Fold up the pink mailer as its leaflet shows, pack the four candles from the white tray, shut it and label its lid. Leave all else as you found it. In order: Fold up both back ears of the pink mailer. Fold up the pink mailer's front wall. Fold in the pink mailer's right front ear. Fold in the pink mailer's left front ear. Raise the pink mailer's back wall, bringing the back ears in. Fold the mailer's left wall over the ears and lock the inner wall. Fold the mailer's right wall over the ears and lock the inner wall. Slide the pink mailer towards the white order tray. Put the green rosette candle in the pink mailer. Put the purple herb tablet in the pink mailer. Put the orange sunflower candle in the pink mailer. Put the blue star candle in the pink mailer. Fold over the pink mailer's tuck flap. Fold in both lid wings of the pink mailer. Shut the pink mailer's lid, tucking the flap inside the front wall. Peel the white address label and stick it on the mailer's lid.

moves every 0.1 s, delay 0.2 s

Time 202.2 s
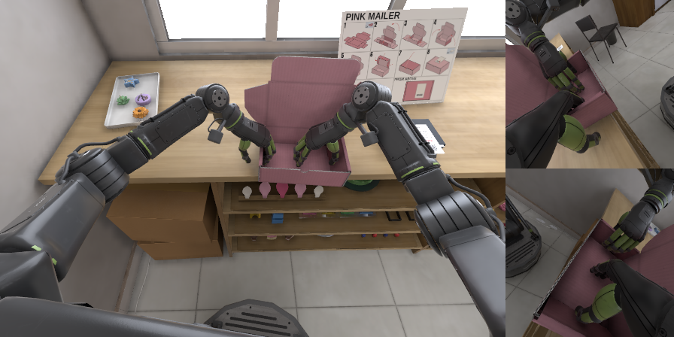C553 R549635358517599497402517507078t519514625i521606624m504607625r487607622l472604602e583591290 L504636359502600495400502505032t515476625i521430626m504429626r488429622l472428609e429588311 E508553

R513499497499501496500t500471496 Lm500509497
R512500498500500497500t500469496 Li500508498m500510497r500509498
Rt500467495
Rt500466495 Li500509499m500511497
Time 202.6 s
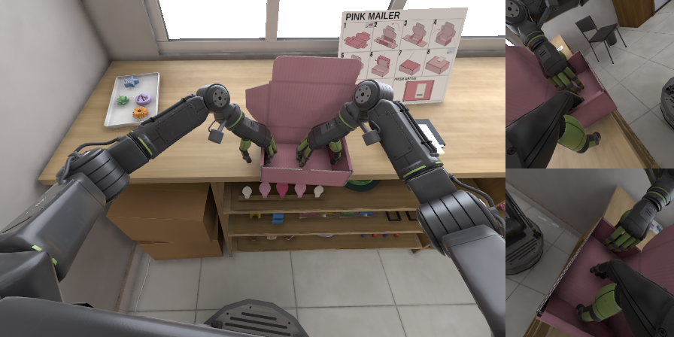C553 R551634358520598497402520507075t518516625i521606624m504607625r487607622l472604602e584591290 L504635359502600495400502505033t515476625i521428625m504428626r488428622l472427610e429588311 E508553

Rt500464494 Li500510498r501510497
Rt500463493 Lm500512496l501502499
Rt500461492 Li499511498r501511497
Rt500461491 Li499511498m500513496l500502499
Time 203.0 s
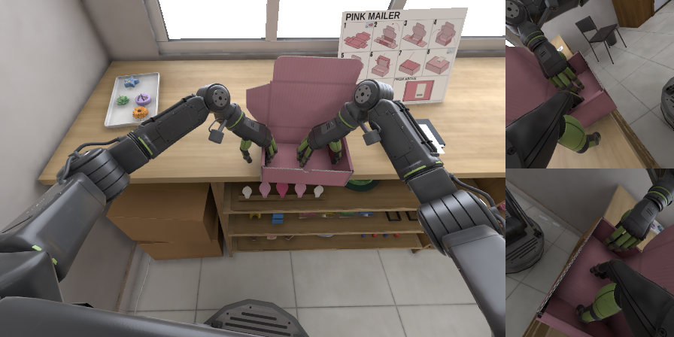C553 R551634358520598497402520506076t517515625i521606624m504606625r487607622l472604602e584591290 L504635359502600495400502506033t515476625i521428626m504428626r488428622l472427610e429588311 E508553

Rt501461490 Li499511498r500511497l500502500
Rt497461489 Li500512498m501513496
Rt499462488m499500501
Rt495464487
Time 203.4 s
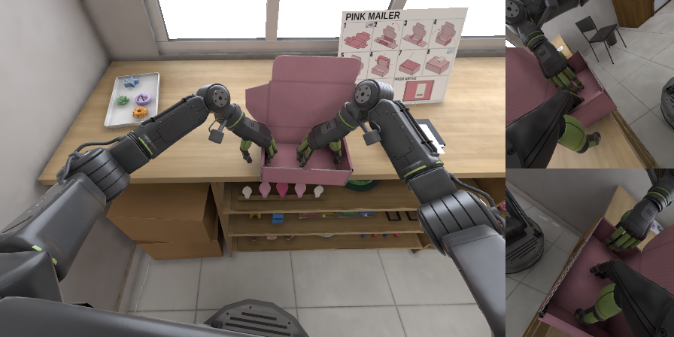C553 R551634358520598497402520506086t517505625i521606624m504607625r487607622l472604602e584591290 L504635359502600495400502505031t515476625i521430626m503430626r487430622l473429609e429588311 E508553

Rt501462485 Li499511497
R511501498499501497500t502460483 Li499512497m500513495
Rt502458482
Rt501456480
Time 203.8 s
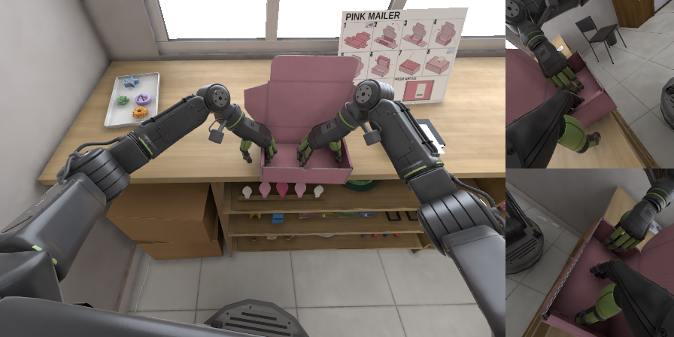C553 R551634358519598497402519506087t514503626i521606624m503605626r487607622l472604602e584591290 L504635359502600495400502505032t515476625i521430626m504430626r487430622l473429609e429588311 E508553

Rt501455478m501503499 Ll499500500
Li500513497
R512503498500501498500t501456479m501504499
R512504498500501500500 Li499513496r501510496
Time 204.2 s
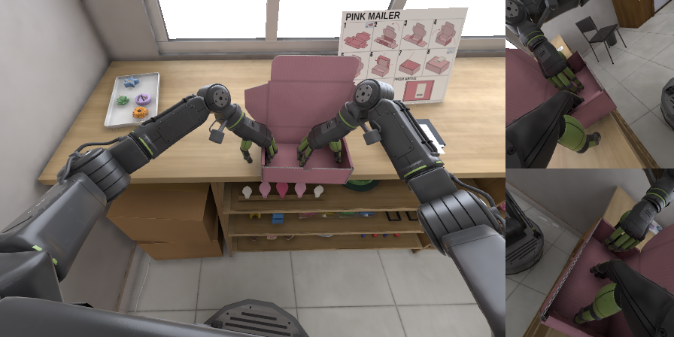C553 R551634358519598497402519506088t514502626i521606624m504605625r487607622l472604602e584591290 L505635359502600495400503506032t515476625i521430626m504430626r487430622l472429609e429588311 E508553

R513504498500501501500t501457480 Li499513496l501500500
R513503499500500502500m500503500
R514504498500500502500t501459481m500501500 Lm501514495r501510497l501499500
R515505498499501502500m500499500 Li500514497
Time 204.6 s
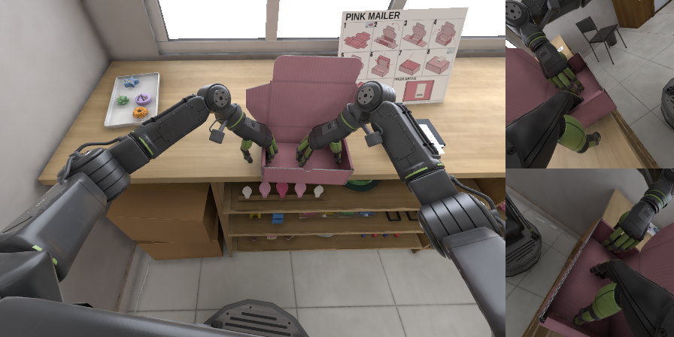C553 R550635358514599498401515506092t515500626i521606624m504608625r487607622l472604602e584591290 L505635359503600495400503506032t515476625i521430625m504430625r487430621l473428609e429588311 E508553

R515506498t501461482m500498500 L487503503500498502500
Ll499500500
Li499515496
Rt501462483 Lr501510498
